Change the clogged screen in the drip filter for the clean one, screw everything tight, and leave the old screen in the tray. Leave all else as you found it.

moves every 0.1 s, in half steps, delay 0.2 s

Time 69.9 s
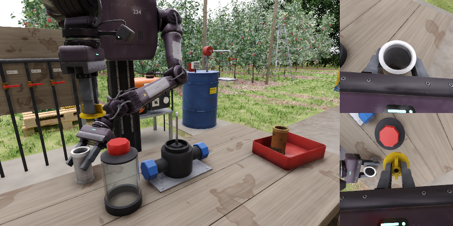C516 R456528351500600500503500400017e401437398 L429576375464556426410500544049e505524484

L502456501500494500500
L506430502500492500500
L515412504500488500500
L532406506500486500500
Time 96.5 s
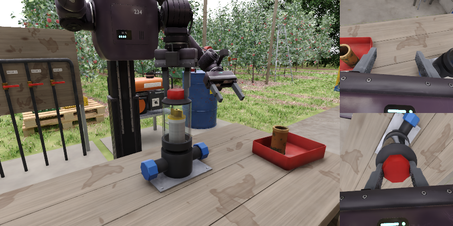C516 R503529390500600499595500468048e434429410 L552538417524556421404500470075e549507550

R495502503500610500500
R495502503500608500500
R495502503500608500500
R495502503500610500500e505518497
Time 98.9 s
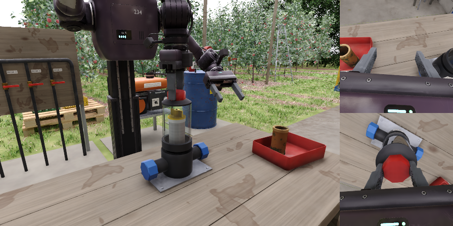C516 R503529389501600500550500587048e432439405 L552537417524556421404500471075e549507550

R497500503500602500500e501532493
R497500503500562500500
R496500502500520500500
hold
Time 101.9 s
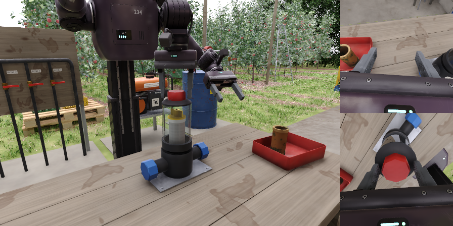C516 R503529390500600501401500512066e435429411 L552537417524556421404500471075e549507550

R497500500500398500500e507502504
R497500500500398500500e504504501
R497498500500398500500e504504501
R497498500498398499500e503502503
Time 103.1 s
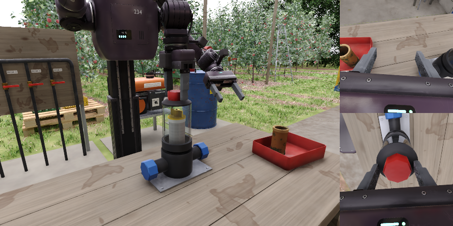C516 R503529390500600499554499416066e435428411 L552537417524556421404500471075e549507550

hold
R499500502501500498460
R499500502501500498460
R497498500500500500460
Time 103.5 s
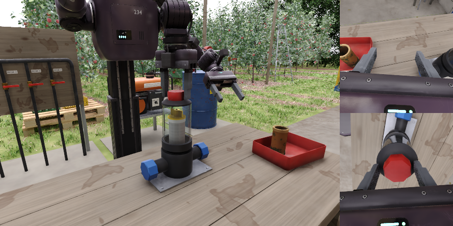C516 R503529390500600499580500440066e435428411 L552538417524556421404500471075e549507550

hold
R496498502
hold
R496498502500500500460
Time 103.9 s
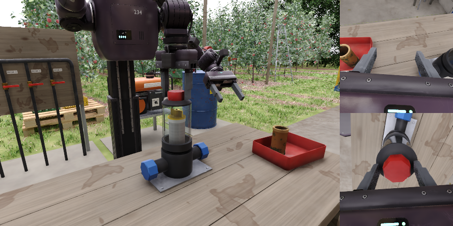C516 R503529390500600500580500440066e435428411 L552538417524556421404500471075e549507550

R495498503500500500490
R495498503500500500490
R495498503500502500490
hold
R495498503500500500500
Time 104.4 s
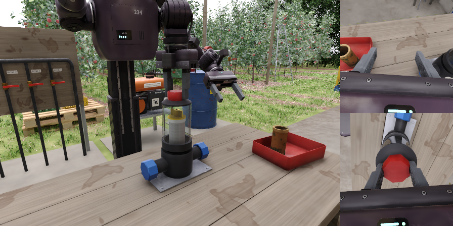C516 R503529389500600499580499440048e435428411 L552538417524556421404500471075e549507550

hold
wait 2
R495500503500546500500
R495500503500592500500
R495500503500608500500
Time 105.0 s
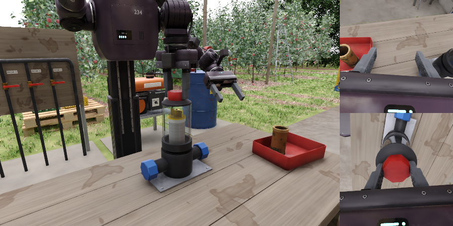C516 R503529389500600499577499436048e435428411 L552538417524556421404500471075e549507550

R495500503500610500500
R495500503500610500500
R495500503500610500500
R493500505500610500500e501522493
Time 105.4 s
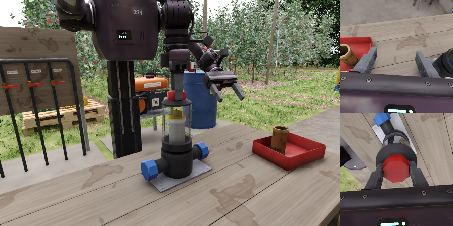C516 R503529389500600499506499400048e434434408 L552538416524556421404500471075e549507550

R493500505500610500500e504512498
R493500505500610500500e503506500
R493500505500610500500e504504501
R495500506500610500500e504504501
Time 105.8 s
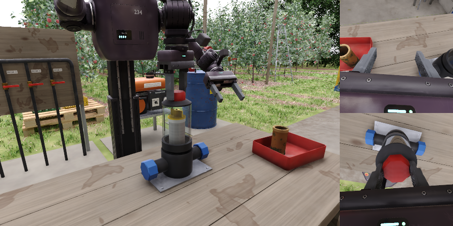C516 R503530389499600500438499422048e433438406 L552538416524556421404500471075e549507550

R495500506501610498500e503504500
R495500506501610498500e504502501
R495500506501610498500e504510498
R496500505501608498500e504510498
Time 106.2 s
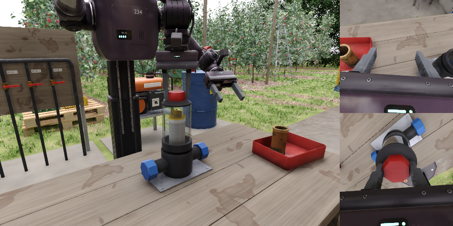C516 R503530389500600500400500504048e433439406 L552538416524556421404500471075e549507550

R496500505501610498500e503504500
R496500505501610498500e501506498
R496500505501608498500e503504500
R496500505501610498500e501506498
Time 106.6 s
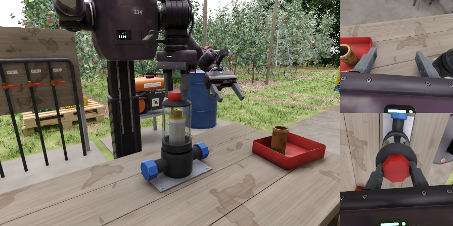C516 R503530389500600501437500577048e432439405 L552538417524556421404500471075e549507550

R496500505500610500500e503506500
R496500505500610500500e504504501
R497500503500608500500e504504501
R497500503500608500500e504504501
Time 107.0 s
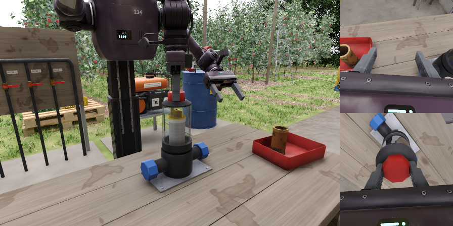C516 R503530389501600500515500599048e432439405 L552538416524556421404500471075e549507550

R497500503500610500500
R497500503500610500500
R497500503500600500500e501524496
R496500502500562500500
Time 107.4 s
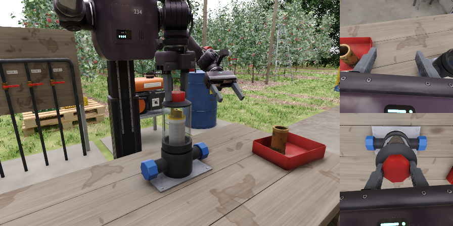C516 R503530389501600500584500555048e432441404 L552538417524556421404500471075e549507550

hold
hold
hold
R496498502500500500518
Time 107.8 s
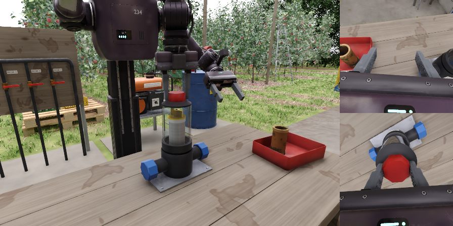C516 R503530389501600500598500520048e431444404 L552538417524556421404500471075e549507550

hold
hold
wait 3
R497500503500494500500
R499500502500458500500
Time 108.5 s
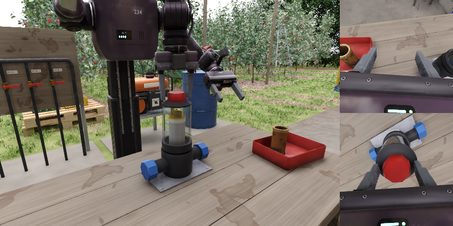C516 R503530390500600500598500520066e431444403 L552538417524556421404500471075e549507550

R497498500500418500500e506482508
R496498502498400499500
R496498502500398497500
R496498502500398500500e510476513
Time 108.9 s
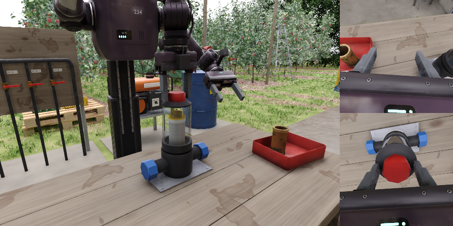C516 R503530390501600500581500559066e432442404 L552538417524556421404500471075e549507550

R497498500500398500500
R497498500500400500500
R496498502500400500500e513474516
R496498502500398500500
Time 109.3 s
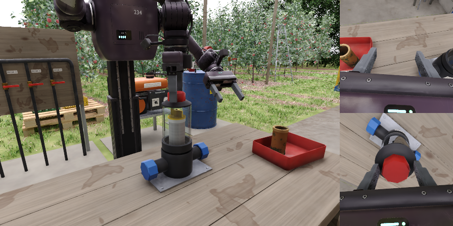C516 R503530390501600501516499599066e433436406 L552538417524556421404500471075e549507550

R496498502498398499500
R496498502498398499500
R497498500500398500500e508498506
R497500500500398500500e507508501
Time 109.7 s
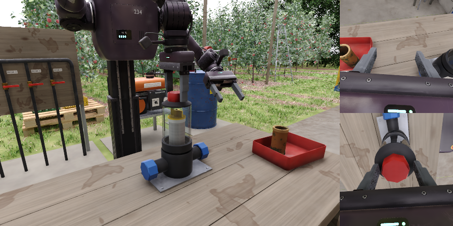C516 R503530390500600501441500581066e434431410 L552538417524556421404500471075e549507550

R496500502500400500500e506508499
R496498502500400500500e504504501
R496498502501398498500e504504501
R499498502501398498500e506504502
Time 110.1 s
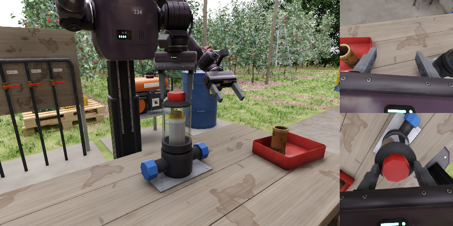C516 R503530390500600501401499516066e435430410 L552538417524556421404500471075e549507550

R497498500498398499500e507502504
R497500500498398499500e506502502
R496500502500398500500e504504501
R496498502500398500500e504504501
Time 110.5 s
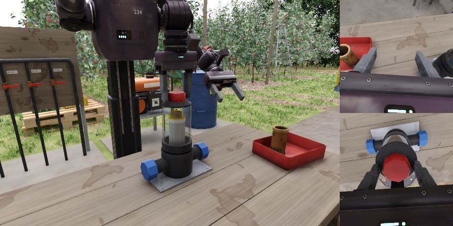C516 R503530390500600500419500441066e435430411 L552538417524556421404500471075e549507550

R497498500500398500500e506502502
R497498500500400500500e503500503
R496498502500398500500e504504501
R496498502500398500500e503504500
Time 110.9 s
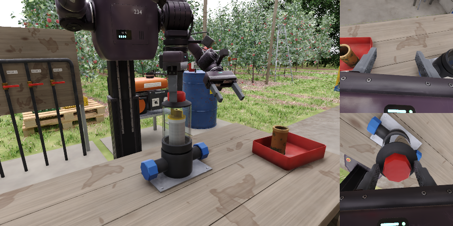C516 R503530390499600500484500401066e436430411 L552537417524556421404500471075e549507550

R496500502501398498500e502500501
R497500500501398498500e503500503
R497498500500406500500e503506500
R499498502500442500500
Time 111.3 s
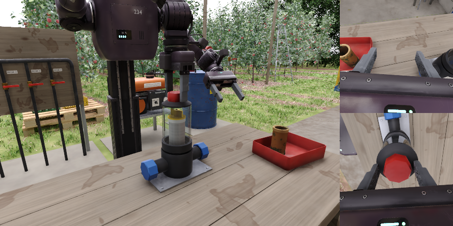C516 R503530390500600500559500419066e435429411 L552538417524556421404500471075e549507550

R496498502500480500500
R496498502
R497498500498500499460
R497500500500502500460
